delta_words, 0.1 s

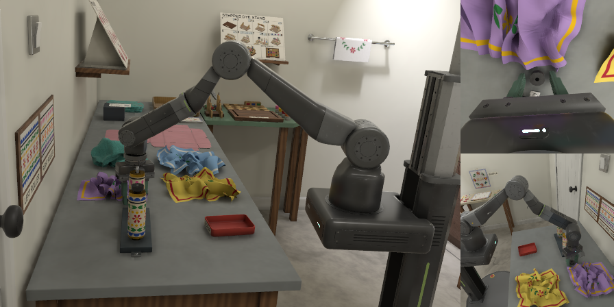R -255 576 1366, 0 100 0, 88 0 48, 50. Base. Camera 592, 2 28 96, 100 -8 0

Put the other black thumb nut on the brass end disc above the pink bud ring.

R right 0 close 30 B500500500
